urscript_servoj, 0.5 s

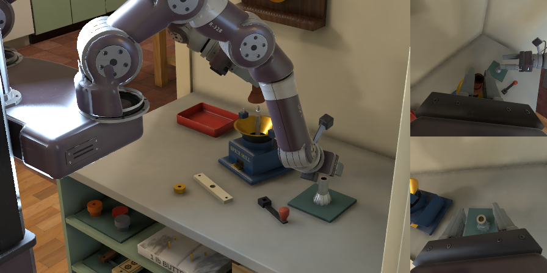R joints 36 52 64 47 -58 -45 -163, 536 -372 102, 81 15 -57, 18 -98 0, 61. L joints -20 53 25 69 111 38 37, 584 -143 251, 38 -75 -54, -90 -44 -1, 22. Torso joints 821. Base. Camera -704 -1054 896, 68 57 -46, 64 -77 -2
servoj([0.6312, 0.9064, 1.1170, 0.8260, -1.0040, -0.7801, -2.8415]) # right
rq_move(89) # right
servoj([-0.3576, 0.9220, 0.4292, 1.2081, 1.9368, 0.6582, 0.6446]) # left
rq_move(196) # left
set_torso([0.821])
set_base([0.000, 0.000, 0.0000])

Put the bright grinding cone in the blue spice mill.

servoj([0.6270, 1.0623, 1.0670, 0.7234, -0.9868, -0.7784, -2.8510]) # right
rq_move(246) # right
servoj([-0.2021, 0.8449, 0.5124, 1.2756, 2.0090, 0.6944, 0.5438]) # left
rq_move(252) # left
